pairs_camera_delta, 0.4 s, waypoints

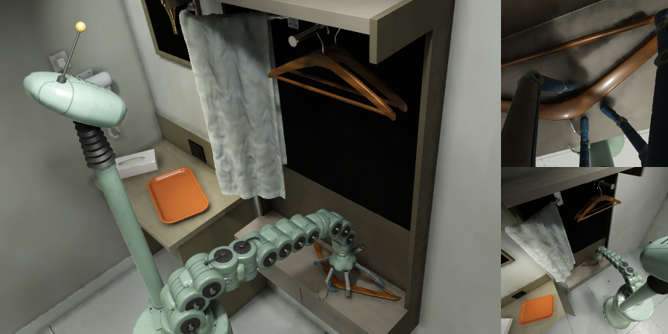R 363 463 1806, 15 79 59, -50 58 -65, 58, tips 0 -35 191, 138 -45 165, 21 28 191, -20 28 191, -138 -45 165. Camera 1503, -15 -79 -59

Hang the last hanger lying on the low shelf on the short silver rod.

position x=+0 y=+0 z=+1 rotation rx=+0.2 ry=+0.1 rz=-0.1 grip=-25 thumb thumb_x=+0 thumb_y=+14 thumb_z=+0 index index_x=+0 index_y=+0 index_z=+0 middle middle_x=-8 middle_y=-11 middle_z=+0 ring ring_x=+8 ring_y=-11 ring_z=+0 little little_x=+0 little_y=+0 little_z=+0
